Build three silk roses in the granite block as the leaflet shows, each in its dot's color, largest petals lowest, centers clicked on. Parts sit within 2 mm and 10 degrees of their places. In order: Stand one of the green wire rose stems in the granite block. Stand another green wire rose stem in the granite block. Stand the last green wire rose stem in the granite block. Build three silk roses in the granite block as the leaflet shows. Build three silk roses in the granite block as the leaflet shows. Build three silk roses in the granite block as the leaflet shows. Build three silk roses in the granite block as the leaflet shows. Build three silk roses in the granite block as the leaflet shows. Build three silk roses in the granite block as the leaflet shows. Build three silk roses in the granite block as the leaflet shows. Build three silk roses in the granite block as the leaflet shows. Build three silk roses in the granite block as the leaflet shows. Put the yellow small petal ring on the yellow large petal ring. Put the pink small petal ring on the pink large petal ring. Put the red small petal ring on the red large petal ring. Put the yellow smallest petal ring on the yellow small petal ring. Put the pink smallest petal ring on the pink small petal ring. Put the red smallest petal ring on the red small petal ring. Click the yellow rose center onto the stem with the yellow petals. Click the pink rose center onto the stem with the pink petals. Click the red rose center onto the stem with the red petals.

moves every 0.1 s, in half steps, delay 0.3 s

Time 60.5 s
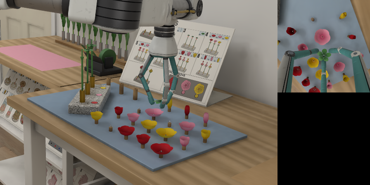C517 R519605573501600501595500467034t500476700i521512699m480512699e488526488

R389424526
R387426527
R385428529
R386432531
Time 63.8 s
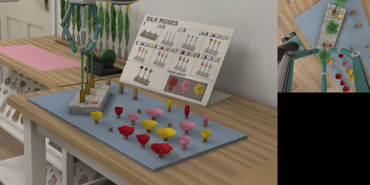C517 R458576599500600500595500468034t500476700i521512699m480512699e489515517

hold
R497506499
R497514499
R496520499
R496520501t500497500i502501500m497502500
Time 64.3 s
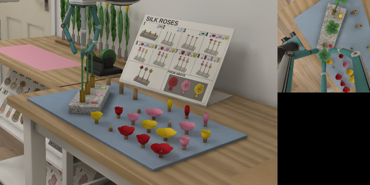C517 R458577599500600500595500467034t500476700i521512699m480512699e489515517

R496514501t500492500i507504500m493504500
hold
hold
hold
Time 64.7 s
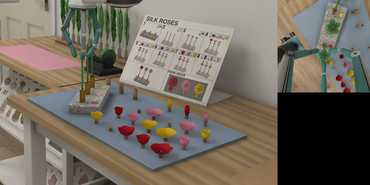C517 R458580599500600500595500467035t500476700i521512699m480512699e489517517

hold
R497478499
R499456498t500497500i502501500m497502500
R505432494t500492500i507504500m493504500
R516422485
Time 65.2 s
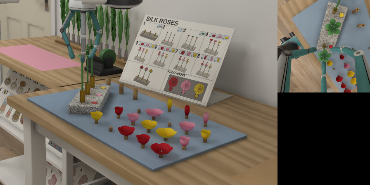C517 R458581599500600500595500467050t500469700i527516699m473516699e489517517

R541428464
R568444441
R587474423500502500500e501492401
R597500415
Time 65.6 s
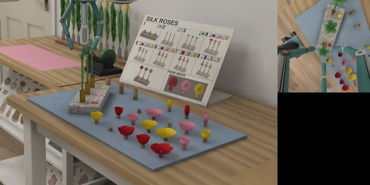C517 R459572598500600500595500467063t500462700i533519699m468519699e489513516

R599526413
R597542415497502499500
R594552419497504499500
R592560419
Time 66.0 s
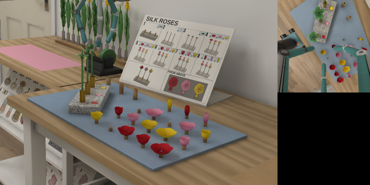C517 R473566587500600501594500467066t500461700i534520699m467519699e489511501

R588566420500504500500
R587572421
R585574423
R584578426499502498500
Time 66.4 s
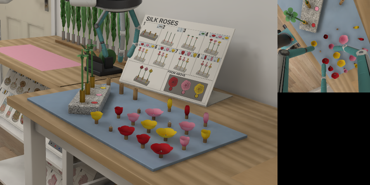C517 R490574573500600500594500465066t500461700i534520699m467519699e487516485

R580580427
R579584430499504498500
R576582433
R570580436
